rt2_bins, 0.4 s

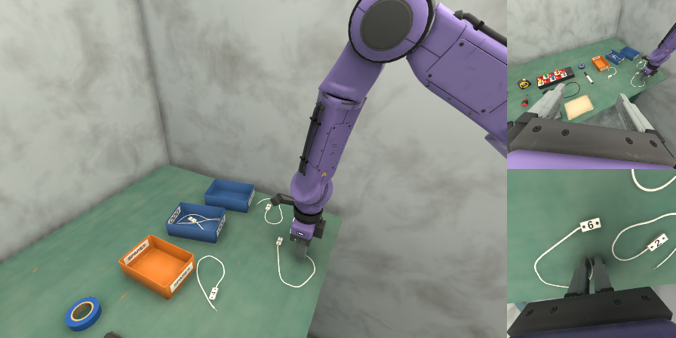R 303 -487 12, 0 0 -100, -59 -81 0, 14. L 487 6 403, 40 -75 -52, -92 -36 -19, 94. Camera 516 -58 540, -16 -85 -51, -98 18 0

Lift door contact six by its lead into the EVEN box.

0 128 128 128 128 128 128 228 128 128 128 128 128 128 0
